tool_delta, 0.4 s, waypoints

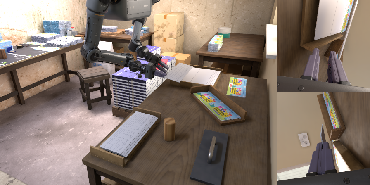R 148 499 1295, 87 16 -46, -14 99 7, 1. L 177 516 1448, 76 52 -40, 45 -86 -24, 22. Base. Camera 619, -1 43 90, 100 3 0

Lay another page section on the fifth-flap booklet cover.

R500500500500500500499 L500500500500500500500 B491603501
